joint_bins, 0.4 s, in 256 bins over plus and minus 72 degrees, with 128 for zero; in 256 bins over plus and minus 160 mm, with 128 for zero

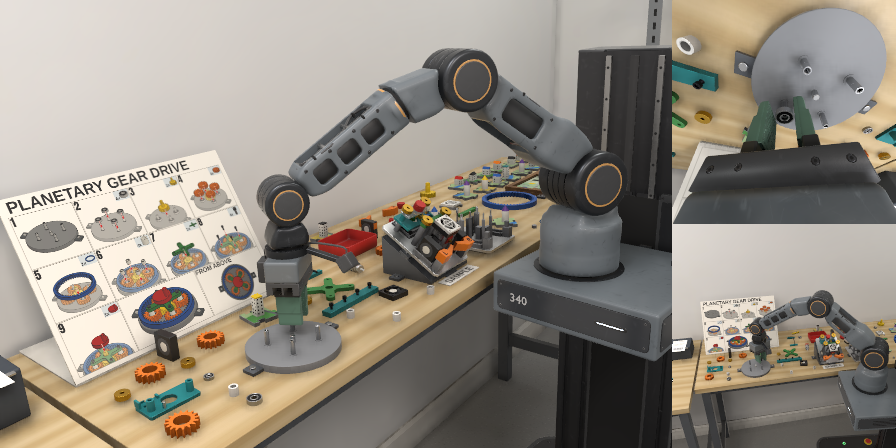R joints 24 45 78 0 57 29, 561 -220 44, 0 0 -100, 79 61 0, 25. Torso joints 475. Base. Camera 1126 551 482, -63 -72 -29, -74 67 -7

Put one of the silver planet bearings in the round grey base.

128 128 127 128 129 128 97 128 128 128 128
